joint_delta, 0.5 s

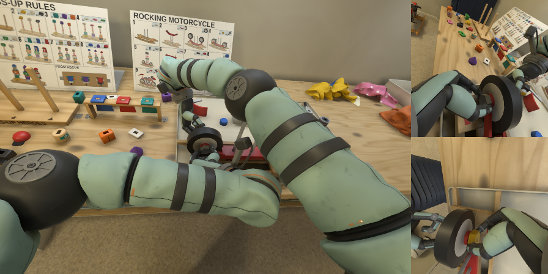R joints 115 28 -133 37 -99 153 105, 538 -211 93, -91 -39 -11, 5 15 -99, 12, tips 12 22 104, 13 55 105, 6 37 53. L joints 110 -4 -84 88 95 -145 -90, 477 -193 96, 78 -48 -39, -34 -86 37, 9, tips 14 -24 104, 13 -54 105, 6 -37 52. Torso joints 116. Base. Head -25 31. Camera 237 -39 455, 58 -36 -73, -39 -91 13

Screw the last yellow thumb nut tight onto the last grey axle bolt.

R499505514511504483517488t500499500i500501500m500500500 L507507490513497522497491t501471486i505529485m500500500 T501 B500500500 E501500
